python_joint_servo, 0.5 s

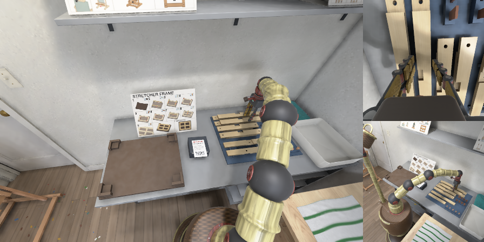R joints 23 51 11 49 0 69 60, 764 -312 866, -1 0 -100, -99 -12 1, 45. Torso joints 125. Base. Camera 60 187 1615, 66 0 -75, -1 -100 0
arm.servo_j([0.403, 0.898, 0.197, 0.849, 0.000, 1.200, 1.049])
arm.gripper.move(0.045)
torso.move(0.125)
base.move(0.000, 0.000, 0.000)

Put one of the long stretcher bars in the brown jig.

arm.servo_j([0.401, 0.903, 0.211, 0.857, -0.008, 1.168, 1.045])
